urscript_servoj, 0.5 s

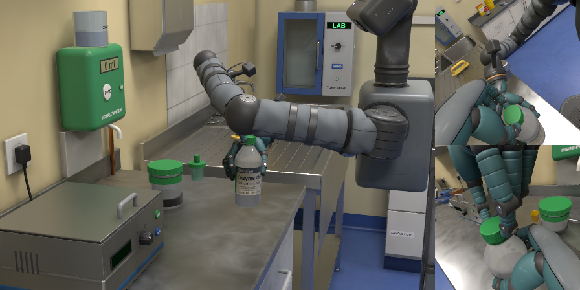R joints 27 46 -26 123 -101 58 -136, 389 -29 119, -25 74 -62, 94 33 2, 57, tips 15 11 124, 20 82 125, 4 84 125, -12 84 121, -28 81 110. L joints 97 18 -77 75 125 -86 -40, 395 -38 209, -17 4 -99, 26 96 0, 16, tips 19 -25 124, 15 -68 125, 6 -45 63, -10 -43 56, -22 -42 51. Torso joints 747. Camera 36 1366 568, 29 -92 -26, -96 -29 -1
servoj([0.4726, 0.7988, -0.4513, 2.1500, -1.7627, 1.0183, -2.3807]) # right
rq_move(103) # right
set_thumb([0.015, 0.011, 0.124]) # right
set_index([0.020, 0.082, 0.125]) # right
set_middle([0.004, 0.084, 0.125]) # right
set_ring([-0.012, 0.084, 0.121]) # right
set_little([-0.028, 0.081, 0.110]) # right
servoj([1.7007, 0.3126, -1.3394, 1.3119, 2.1875, -1.4953, -0.6963]) # left
rq_move(212) # left
set_thumb([0.019, -0.025, 0.124]) # left
set_index([0.015, -0.068, 0.125]) # left
set_middle([0.006, -0.045, 0.063]) # left
set_ring([-0.010, -0.043, 0.056]) # left
set_little([-0.022, -0.042, 0.051]) # left
set_torso([0.747])

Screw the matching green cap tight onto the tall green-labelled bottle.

servoj([0.4818, 0.7971, -0.4534, 2.1393, -1.7469, 1.0272, -2.3922]) # right
rq_move(143) # right
set_thumb([0.015, 0.034, 0.121]) # right
set_index([0.020, 0.072, 0.124]) # right
set_middle([0.004, 0.076, 0.124]) # right
set_ring([-0.012, 0.081, 0.121]) # right
servoj([1.6947, 0.2437, -1.3259, 1.2122, 2.2048, -1.5977, -0.8224]) # left
rq_move(250) # left
set_thumb([0.012, -0.047, 0.117]) # left
set_index([0.019, -0.045, 0.117]) # left
set_ring([-0.010, -0.044, 0.055]) # left
set_little([-0.021, -0.041, 0.051]) # left
